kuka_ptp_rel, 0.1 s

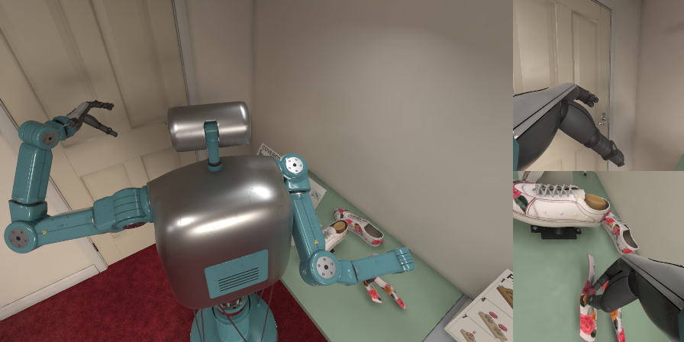R joints -58 -9 86 93 84 -77 -58, -197 -495 76, -15 24 -96, 78 -57 -26, 5, tips 15 32 125, 16 60 125, 7 44 69. L joints 34 68 24 126 99 -68 52, 397 275 563, 28 -76 -59, -91 -2 -41, 96, tips 15 12 123, 21 -106 124, 4 -106 125. Torso joints 350. Base. Camera -525 97 1038, 71 -27 -65, -34 -94 2

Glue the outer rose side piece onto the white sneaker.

R: PTP_REL {A1 -0.06, A2 0.39, A3 -0.13, A4 0.17, A5 0.47, A6 -0.85, A7 4.61}
R: GRIP(0.0)
